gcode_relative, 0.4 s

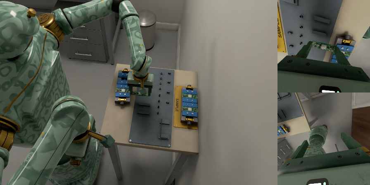R 348 -213 1155, 0 0 -100, 0 -100 0, 110. L 465 160 924, 1 0 -100, -100 -2 -1, 75. Base. Camera 525 -419 1804, -6 55 -83, 99 13 1

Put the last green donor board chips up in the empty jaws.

T2 G91 G1 X-58.7 Y62.7 Z1.7 A0.0 B0.3 C2.8 S72.4
